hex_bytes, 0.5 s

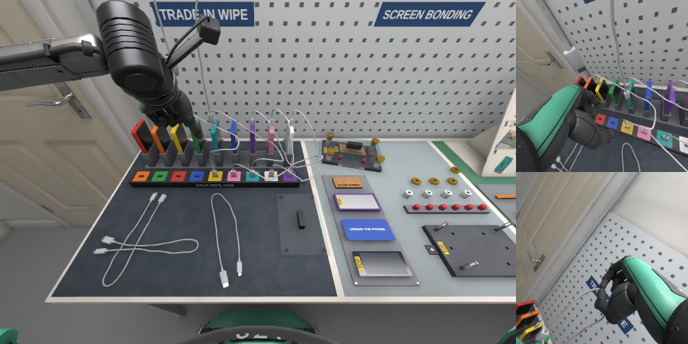R -137 -30 414, -38 82 44, -53 -58 62, 0, tips 18 39 107, 19 53 108, 7 45 64, -10 42 57, -22 42 52. L -148 245 353, 21 96 18, 64 1 -77, 26, tips 15 -19 124, 15 -75 126, 6 -44 74, -10 -41 66, -21 -39 60. Base. Head 0 43. Camera 490, 0 74 67, 100 0 0

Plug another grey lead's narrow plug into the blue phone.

800800800800800800FFF800800800800800800800800800800800800800800800A4869F8888277F8810CAA7FF7C67FF801837802800800800800800800800800800800800800800800
